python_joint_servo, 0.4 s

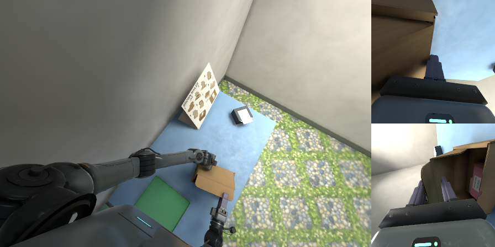R joints -17 27 -73 68 75 16 -44, 235 -203 1004, 98 10 -18, -18 -2 -98, 40. L joints 20 -3 -60 42 -18 -31 -11, 388 -82 882, 19 -32 -93, 98 11 16, 0. Torso joints 770. Base. Camera 209 28 1877, 32 18 -93, 49 -87 0
right.servo_j([-0.303, 0.466, -1.265, 1.193, 1.306, 0.272, -0.764])
right.gripper.move(0.040)
left.servo_j([0.356, -0.055, -1.049, 0.734, -0.313, -0.543, -0.186])
left.gripper.move(0.000)
torso.move(0.770)
base.move(0.000, 0.000, 0.000)

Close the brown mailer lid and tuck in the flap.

right.servo_j([-0.385, 0.615, -1.257, 1.501, 1.207, 0.129, -0.921])
right.gripper.move(0.000)
left.servo_j([0.356, -0.055, -1.049, 0.735, -0.314, -0.545, -0.185])
